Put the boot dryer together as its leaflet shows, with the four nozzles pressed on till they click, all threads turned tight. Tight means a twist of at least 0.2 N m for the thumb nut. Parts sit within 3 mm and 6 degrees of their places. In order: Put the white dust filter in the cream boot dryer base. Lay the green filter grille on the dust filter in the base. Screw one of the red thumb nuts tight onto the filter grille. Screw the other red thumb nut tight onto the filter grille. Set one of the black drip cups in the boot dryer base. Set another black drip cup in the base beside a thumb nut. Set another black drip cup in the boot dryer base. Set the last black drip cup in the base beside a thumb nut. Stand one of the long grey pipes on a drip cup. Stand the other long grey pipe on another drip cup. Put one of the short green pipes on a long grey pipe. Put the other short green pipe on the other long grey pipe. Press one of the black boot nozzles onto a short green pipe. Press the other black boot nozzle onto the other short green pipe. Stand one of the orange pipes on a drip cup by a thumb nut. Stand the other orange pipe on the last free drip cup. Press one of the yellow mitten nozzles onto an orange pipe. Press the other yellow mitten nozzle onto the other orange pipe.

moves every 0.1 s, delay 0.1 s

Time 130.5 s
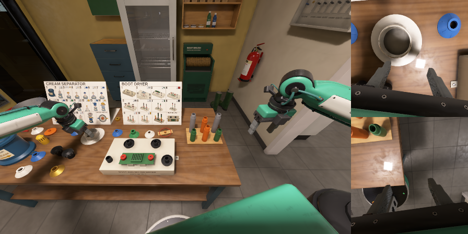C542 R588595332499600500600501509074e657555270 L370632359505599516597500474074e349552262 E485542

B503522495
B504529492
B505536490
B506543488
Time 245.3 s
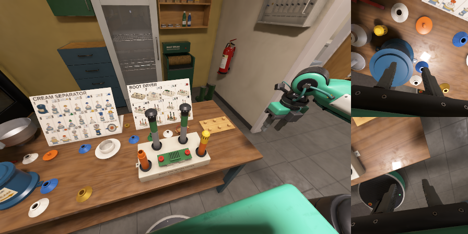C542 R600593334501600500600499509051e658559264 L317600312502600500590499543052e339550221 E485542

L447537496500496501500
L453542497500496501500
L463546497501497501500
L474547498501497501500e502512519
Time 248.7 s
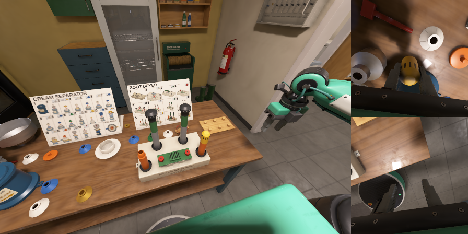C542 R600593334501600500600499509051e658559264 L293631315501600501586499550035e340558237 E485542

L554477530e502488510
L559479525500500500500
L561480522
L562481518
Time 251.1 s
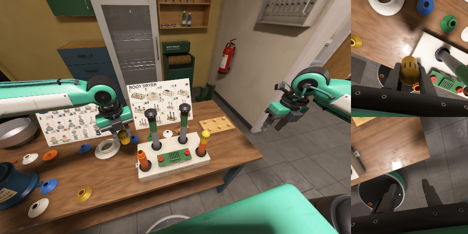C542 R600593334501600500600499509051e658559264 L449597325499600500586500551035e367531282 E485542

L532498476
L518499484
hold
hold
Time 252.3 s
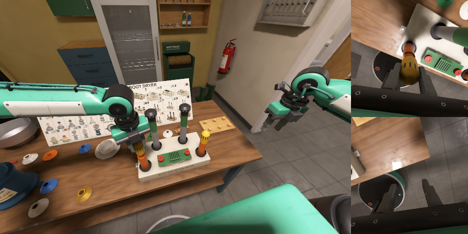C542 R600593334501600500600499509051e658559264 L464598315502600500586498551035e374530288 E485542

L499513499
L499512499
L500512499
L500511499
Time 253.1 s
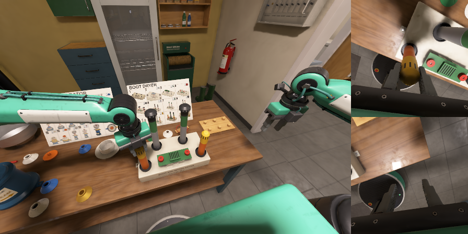C542 R600593334500600500600499509051e657559265 L464605315502600500586498551035e374534290 E485542

L500499499
Le502497500
hold
hold
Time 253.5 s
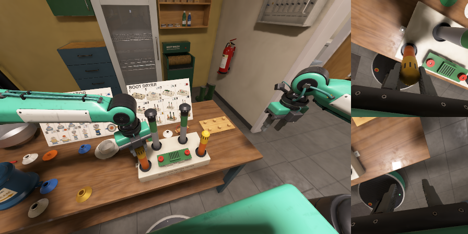C542 R600593334500600500600499509051e657559264 L464605315502600500586498551035e374533290 E485542

hold
hold
hold
L498499499
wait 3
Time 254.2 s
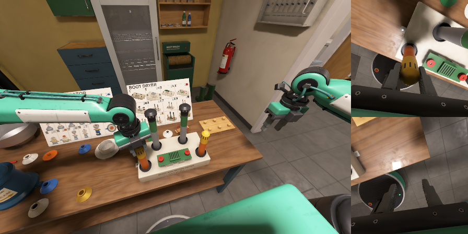C542 R600593334500600500600499509051e657559264 L463605315502600500586498551035e374533289 E485542

L500499499500500500517
hold
hold
hold
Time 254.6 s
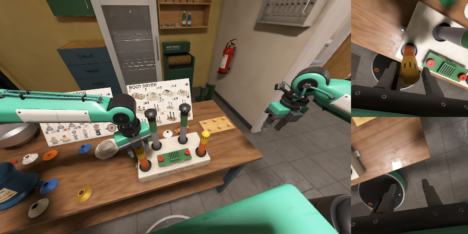C542 R600593334500600500600499509051e657559264 L464605315502600500586498551052e374533290 E485542

L499497498
L499486498
L498473498
L492469496
L483471491
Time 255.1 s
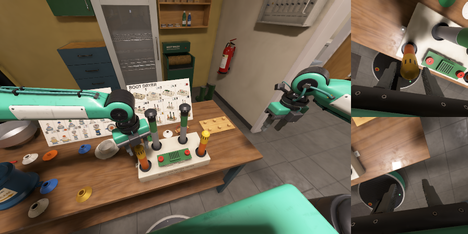C542 R600593334500600500600499509051e657559264 L463600315502600500586498551052e374530288 E485542

L467478484
L453483477e463498456
L444487472
L442488471
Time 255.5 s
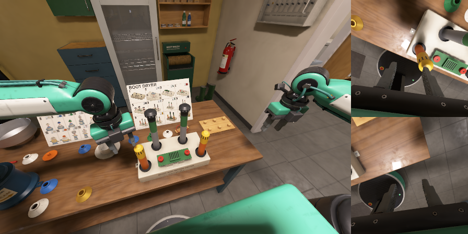C542 R599593334500600500600500509051e657559264 L451590309502600500586498551052e363527275 E485542

L441491471499500501500
L441493471
L441495471e471519430
L440497470
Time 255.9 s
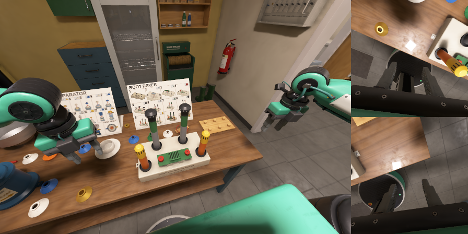C542 R600593334500600500600500509051e658559264 L427586298502600500586498551052e346533249 E485542

L440499470
L440501471
L440505471500500502500
L441508472
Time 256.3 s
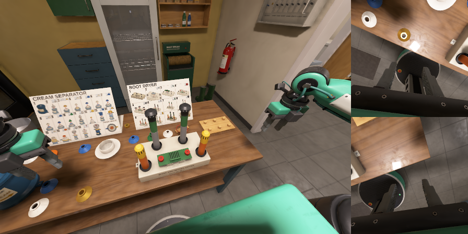C542 R600593334500600500600500509051e658559265 L403585286502600500586498551052e339545218 E485542

L445512473
L450515475499500501500
L460515480
L471512486
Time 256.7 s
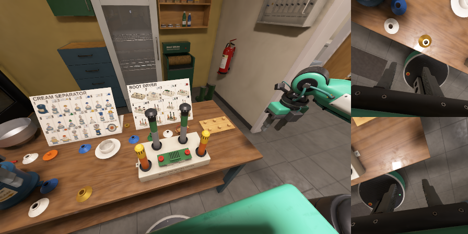C542 R600593335500600500600499509051e658559265 L380590275501600500586499551052e341557193 E485542

L485507493
L495503497
hold
hold
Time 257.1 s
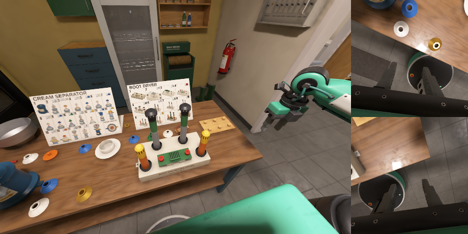C542 R600593335501600500600499509051e658559265 L372594271501600500586500551052e343561186 E485542

L500499499
hold
hold
hold
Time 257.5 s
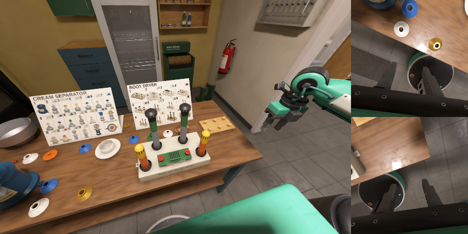C542 R600593335501600500600499509051e658559265 L372594271500600500586500551052e343561186 E485542

hold
hold
hold
hold
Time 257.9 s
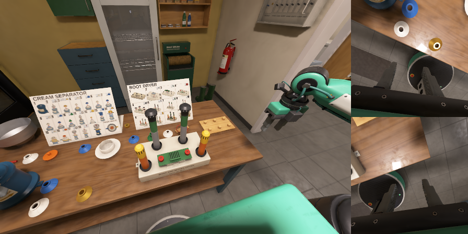C542 R600593335501600500600499509051e658559265 L372594271500600500586500551052e343561186 E485542

done
